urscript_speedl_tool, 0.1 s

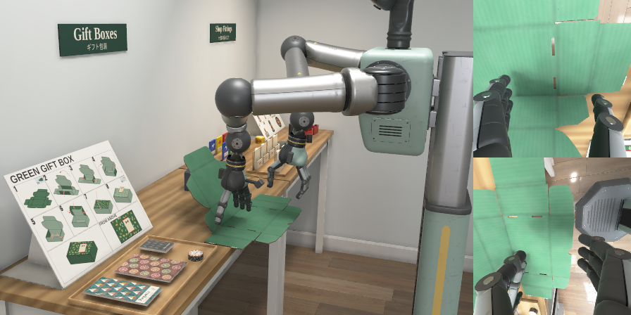R 168 526 1636, -17 98 4, 93 18 -34, 85, tips 0 -53 145, 23 50 146, 0 50 146, -23 50 147. L -8 578 1544, -8 99 6, -50 2 -87, 126, tips 0 76 145, 23 -74 147, 0 -74 147, -23 -75 147. Base. Camera 1408, 0 25 97, 100 -2 0

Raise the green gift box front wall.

speedl(in_tool([-0.002, 0.059, 0.128, 0.18, 0.13, -0.03]), a=5) # right
rq_move(83) # right
set_thumb([0.000, 0.000, 0.000]) # right
set_index([0.000, 0.000, 0.000]) # right
set_middle([0.000, 0.000, 0.000]) # right
set_ring([0.000, 0.000, 0.000]) # right
speedl(in_tool([-0.006, 0.002, 0.062, -0.07, -0.09, -0.59]), a=5) # left
rq_move(1) # left
set_thumb([0.000, 0.000, 0.000]) # left
set_index([0.000, 0.000, 0.000]) # left
set_middle([0.000, 0.000, 0.000]) # left
set_ring([0.000, 0.000, 0.000]) # left
set_base([0.000, 0.000, 0.00])
